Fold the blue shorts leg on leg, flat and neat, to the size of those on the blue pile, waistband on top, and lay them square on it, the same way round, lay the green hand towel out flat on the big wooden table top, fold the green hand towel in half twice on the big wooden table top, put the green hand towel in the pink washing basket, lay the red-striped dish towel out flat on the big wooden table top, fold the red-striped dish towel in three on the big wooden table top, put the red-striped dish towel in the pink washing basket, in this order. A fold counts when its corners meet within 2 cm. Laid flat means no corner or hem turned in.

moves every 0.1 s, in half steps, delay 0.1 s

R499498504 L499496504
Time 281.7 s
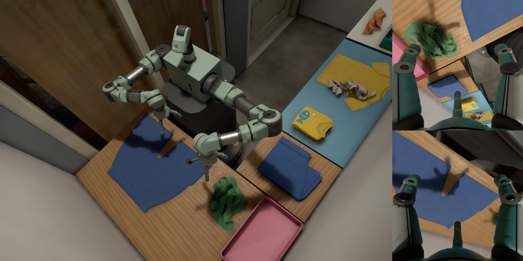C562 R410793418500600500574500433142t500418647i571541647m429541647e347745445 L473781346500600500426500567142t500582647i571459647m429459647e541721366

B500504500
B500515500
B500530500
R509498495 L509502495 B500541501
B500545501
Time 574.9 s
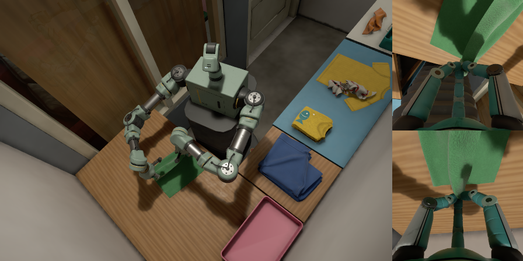C562 R384822348498600503512503401001t500492645i515507645m500501645e367775414 L435810377495600507401496485004t500519644i505503646m495502646e493759331

R484474536505498505500 L464464545509500508500
R480476535 L464468547509500508500
R480480533506500503500e485488518 L463470549509500508500
R476480534506500503500e485490518 L463472551511500508500
R476480534505500505500 L462474555511500508500
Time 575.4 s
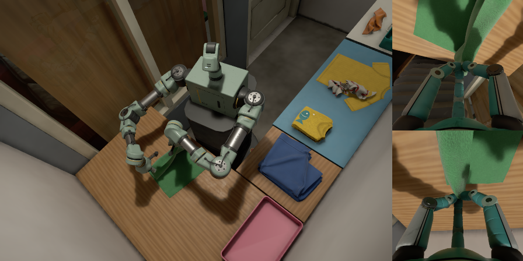C562 R379818356495600506513507401001t500492645i515507645m500501645e362770419 L426803387489598514402492485004t500519644i505503646m495502646e485760335

R474482536505500505500 L460476554511500508500
R476484536505500505500 L462480555511500508500
R474492536508500503500 L463488551511500510500
R476500534508500503500 L468500547511500510500
R474518534507500505500 L471520542511500510500
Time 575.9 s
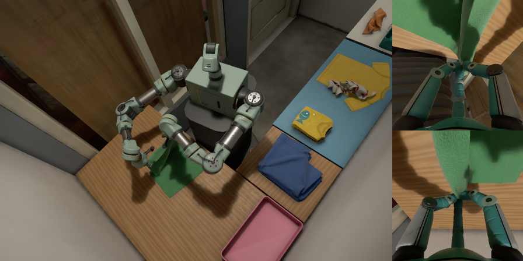C562 R373816364492599511513512401001t500492645i515507645m500501645e359767424 L417800399484596522402487484004t500519644i505503646m495502646e477762341

R479534531505500505500 L476540534511500508500
R488540520 L489546518506500503500
R502532502498500500500 L504540499498500500500
R519522481494500497500e514536488 L522530475491500494500
R532514467493500495500e520534475 L538524458487500492500
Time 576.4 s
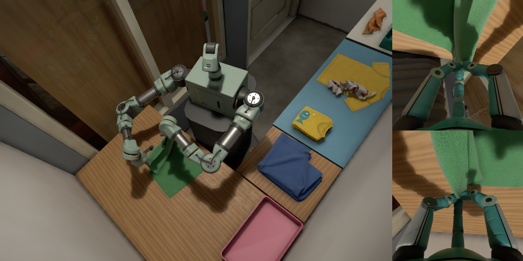C562 R370823366491599511513513402001t500492645i515507645m500501645e358772427 L415809401482595524402486484004t500519644i505503646m495502646e476769342

R537514460493500495500 L547522447484500489500
R538512458493500495500 L550522444484500489500
R535514459492500497500 L548524445486500489500
R533516463492500497500 L543526450489500492500
R530518467494500497500 L540530454493500493500
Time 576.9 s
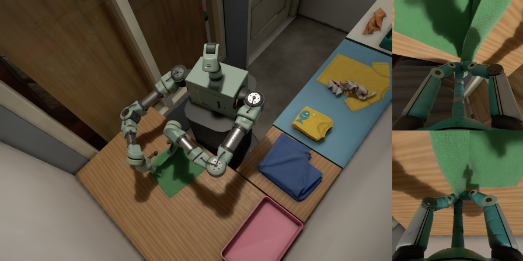C562 R378827357495600506513507401001t500492645i515507645m500501645e363777421 L425815389490599513401492485004t500519644i505503646m495502646e484766337

R530520467496500497500 L538532456493500495500
R528520468496500497500 L538534456493500495500
R528520468 L540534456493500495500e539518482
R525522470496500497500 L540536458493500495500e539518482
R527522470496500497500 L538538458493500495500
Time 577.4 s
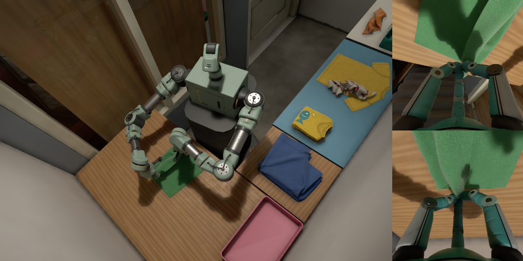C562 R383832350497600504513505401001t500492645i515507645m500501645e368782415 L433822379494599508401495485004t500519644i505503646m495502646e492769332

R525524470 L535540459493500495500
R525522470496500499500 L535540459495500495500
R525524470496500499500 L535540461495500495500
R523524471494500499500e534530477 L535542463494500497500
R521526473 L533544463494500497500
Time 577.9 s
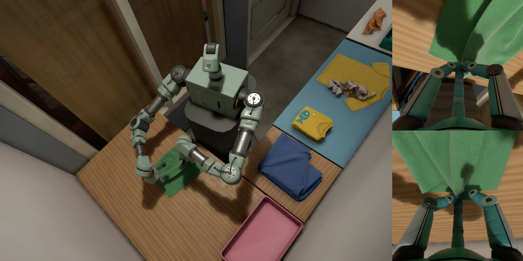C562 R388837343498600502513502401001t500492645i515507645m500501645e373785411 L440831371497600505401498485004t500519644i505503646m495502646e499771330

R520526475496500497500 L530544465494500497500
R518526477 L528542468494500497500
R518524479 L525538472494500497500
R513518486498500500500 L520532479
R510512489 L514522486
